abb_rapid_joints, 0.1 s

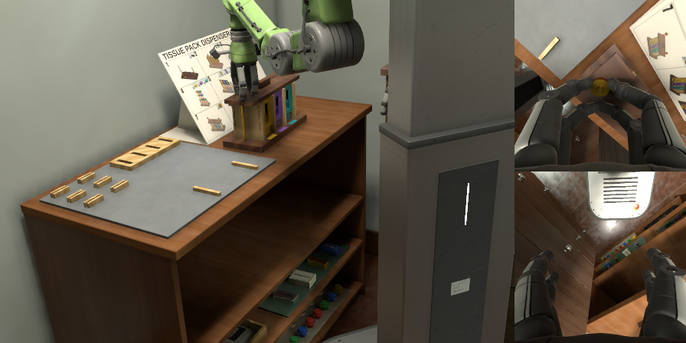R joints -17 -58 58 114 118 150 45, 261 -142 126, 0 0 -100, 0 100 0, 126, tips 18 -74 147, 18 74 147, -18 74 147, -18 -74 147. L joints 6 -16 78 50 121 146 -68, 494 244 165, 0 0 -100, 100 -5 0, 16, tips 19 16 146, 18 -17 146, -18 -5 141, -18 4 141. Torso joints 729. Base. Camera -1103 723 672, 87 -27 -41, -32 -94 -7
T_ROB_R: MoveAbsJ [-16.8,-58.1,58.0,113.7,118.0,150.1,45.1], vmax, fine, tool0;
T_ROB_R: g_MoveTo 126.1;
T_ROB_R: Set_thumb [18.4,-73.8,146.7];
T_ROB_R: Set_index [18.4,73.7,146.7];
T_ROB_R: Set_middle [-18.4,73.7,146.7];
T_ROB_R: Set_ring [-18.4,-73.7,146.7];
T_ROB_L: MoveAbsJ [6.0,-16.1,78.2,49.7,121.1,146.2,-67.7], vmax, fine, tool0;
T_ROB_L: g_MoveTo 16.3;
T_ROB_L: Set_thumb [18.7,15.5,145.5];
T_ROB_L: Set_index [18.4,-16.8,145.9];
T_ROB_L: Set_middle [-18.4,-5.4,141.3];
T_ROB_L: Set_ring [-18.4,4.5,140.8];
Set_torso [729.4];
Set_base [0.0,0.0,0.0];

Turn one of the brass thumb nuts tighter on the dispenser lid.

T_ROB_R: MoveAbsJ [-16.6,-58.1,58.0,113.7,118.1,150.0,45.0], vmax, fine, tool0;
T_ROB_L: MoveAbsJ [5.7,-16.2,78.3,49.8,121.2,146.4,-67.6], vmax, fine, tool0;
T_ROB_L: g_MoveTo 3.3;
T_ROB_L: Set_thumb [18.7,14.5,145.5];
T_ROB_L: Set_index [18.4,-15.8,145.9];
T_ROB_L: Set_middle [-18.4,-4.4,141.3];
T_ROB_L: Set_ring [-18.4,3.5,140.8];
